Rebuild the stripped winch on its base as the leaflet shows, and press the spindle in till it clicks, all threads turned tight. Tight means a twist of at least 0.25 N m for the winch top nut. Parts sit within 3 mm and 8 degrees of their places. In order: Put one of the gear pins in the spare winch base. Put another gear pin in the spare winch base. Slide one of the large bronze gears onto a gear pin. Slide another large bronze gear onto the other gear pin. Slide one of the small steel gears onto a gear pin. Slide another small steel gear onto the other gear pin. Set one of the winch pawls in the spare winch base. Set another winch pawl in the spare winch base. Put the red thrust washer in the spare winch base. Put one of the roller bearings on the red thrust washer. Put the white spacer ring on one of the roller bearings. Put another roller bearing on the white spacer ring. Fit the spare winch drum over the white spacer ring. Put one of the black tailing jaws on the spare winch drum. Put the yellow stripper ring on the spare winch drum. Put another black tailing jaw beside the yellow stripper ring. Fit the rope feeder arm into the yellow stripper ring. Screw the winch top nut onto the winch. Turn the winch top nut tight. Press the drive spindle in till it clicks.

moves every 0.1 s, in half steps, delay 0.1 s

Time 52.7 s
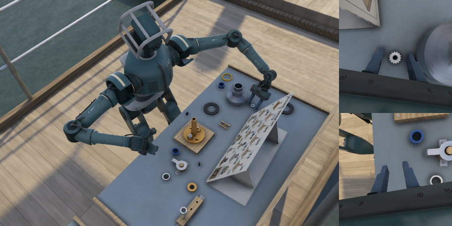C551 R461837466526586543586500448031e373786459 L604864551461587470438499579048e577787616

hold
hold
hold
hold
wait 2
L498474499
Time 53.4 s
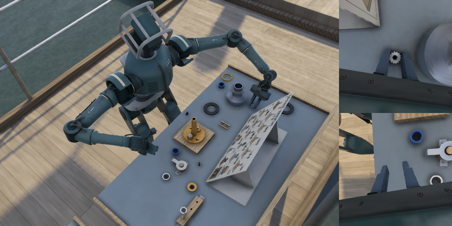C551 R461837466526586543586500448031e373786459 L604864551461587470438499579024e577787616

L491446496500498500500
L471428486500496500500
L452422475500496500500
L433432463499494502500
L417450456499494502500e493480517
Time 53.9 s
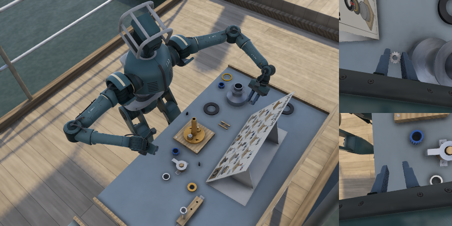C551 R461837466526586543586500448031e373786459 L598850548462587469436500577024e576782622

L408468450500494500500e496478505
L406478449500494500500
L404488450499494502500
L403492448499494502500
L403496448499494502500e507482468
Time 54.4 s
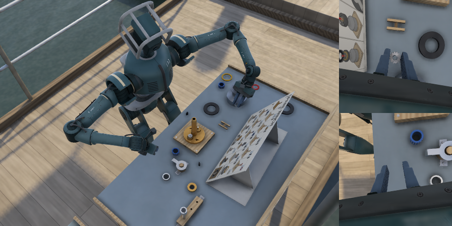C551 R461837466526586543586500448031e373786459 L574841534464587466432500573024e575778623

L405500449499494502500e507478457
L404504450500494500500e507476449
L402504450500494500500e506476440
L403502448500494500500e503474425
L405506449499494502500e498470417
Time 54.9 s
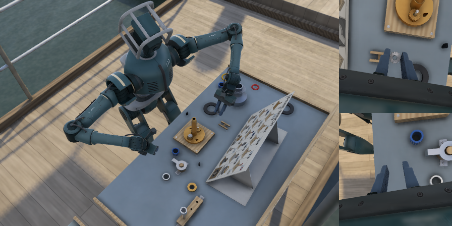C551 R461837466526586543586500448031e373786459 L547841520466587464428500569024e577772610

L405508449499492502500
L407510452
L426514460498494499500
L449518472
L476510485
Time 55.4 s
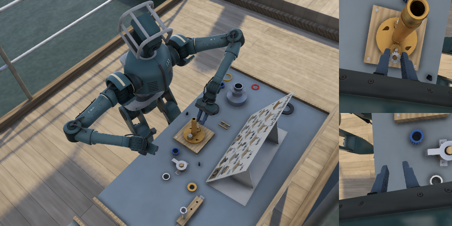C551 R461837466526586543586500448031e373785459 L522844506468587462424500565024e574764585

hold
L502500501
hold
L502502501
L505512498
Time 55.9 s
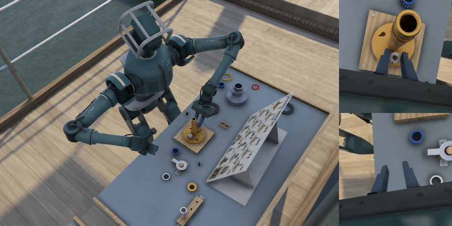C551 R461837466526586543586500448031e373785459 L519845504468586461424500565024e573763581

L510522498
L507524499
L503522499
L500520500
L500520500
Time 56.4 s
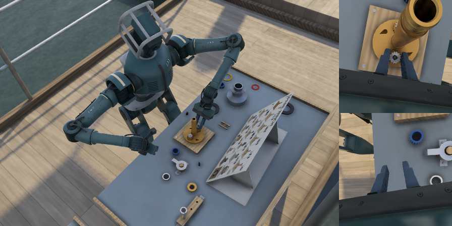C551 R461837466526586543586500448031e373785459 L520850504468587461424500565024e573766580

hold
L500504500
hold
hold
L500500500502500501510
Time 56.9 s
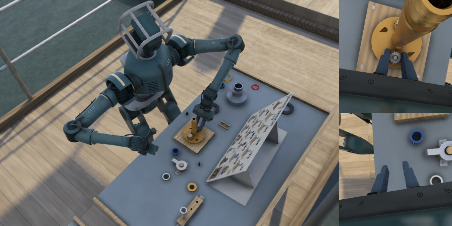C551 R461837466526586543586500448031e373785459 L520853504468587461424500565024e573768579

hold
hold
hold
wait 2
L506482507e500486515
L513464514498498499500e501478533
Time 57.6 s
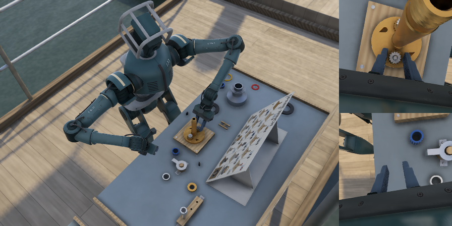C551 R461837466526586543586500448031e373785459 L521852504468587462424500565034e573768579

R500500500 L522450514500492500500e503476545
L529446504500484500497e502476542
L537456479500480500500e496480516
L542472453500478500500
L542488427500474500500
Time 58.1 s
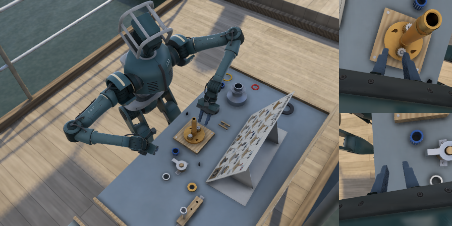C551 R461837466526586543586500448031e373786459 L528840503473586458416500555031e573762588

L542500411500470500500
L538508405500468500500
L532514405500468500500e470496422
L517518403498468499500e461498414
L501520405498470499500
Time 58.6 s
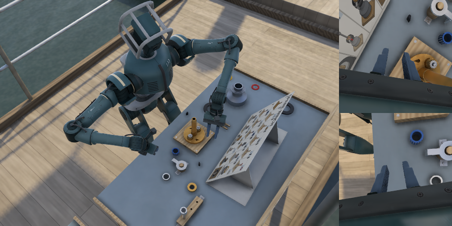C551 R461837466526586543586500448031e373785459 L539841479485587452404499529031e568761571

L476522423498472499500
L453522441499474497500
L432524456501474498500e441500429
L424526463500472500500e439504435
L441530470498476499500e445506446
